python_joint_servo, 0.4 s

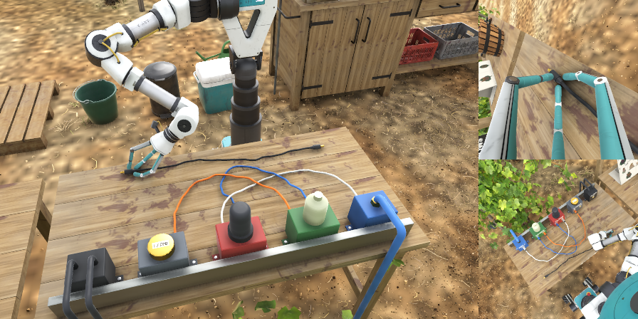R joints 81 67 -123 122 43 -103 -17, 395 -534 777, -6 -74 -67, 5 67 -74, 23, tips 0 -19 199, 15 9 199, -14 8 199. Torso joints 333. Base. Camera 1380 -362 1705, -70 16 -69, 24 97 -1
arm.servo_j([1.420, 1.174, -2.154, 2.122, 0.758, -1.790, -0.298])
arm.gripper.move(0.023)
arm.move_thumb(0.000, -0.019, 0.199)
arm.move_index(0.015, 0.009, 0.199)
arm.move_middle(-0.014, 0.008, 0.199)
torso.move(0.333)
base.move(0.000, 0.000, 0.000)

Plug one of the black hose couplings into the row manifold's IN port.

arm.servo_j([1.402, 1.168, -2.158, 2.099, 0.745, -1.766, -0.295])
arm.gripper.move(0.025)
arm.move_thumb(0.000, -0.018, 0.199)
arm.move_index(0.017, 0.011, 0.200)
arm.move_middle(-0.017, 0.011, 0.200)
